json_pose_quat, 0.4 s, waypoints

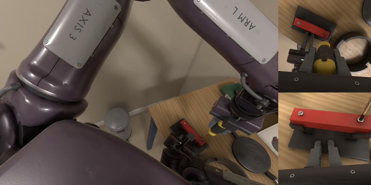R 385 -11 884, 73 -7 -68, -10 -100 0, 13. L 406 -73 1080, 1 0 -100, -2 -100 0, 32. Base. Camera 111 44 1507, 48 35 -80, 60 -80 0
{"right": {"position": [0.385, -0.011, 0.884], "rotation": [0.017, 0.915, -0.046, 0.401], "gripper": 0.013}, "left": {"position": [0.406, -0.073, 1.080], "rotation": [0.000, 1.000, -0.008, 0.006], "gripper": 0.032}, "base": [0.000, 0.000, 0.000]}

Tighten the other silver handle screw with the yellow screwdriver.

{"right": {"position": [0.385, -0.013, 0.877], "rotation": [0.017, 0.918, -0.045, 0.394]}, "left": {"position": [0.406, -0.075, 1.077], "rotation": [-0.001, 0.905, -0.425, 0.004], "gripper": 0.000}}
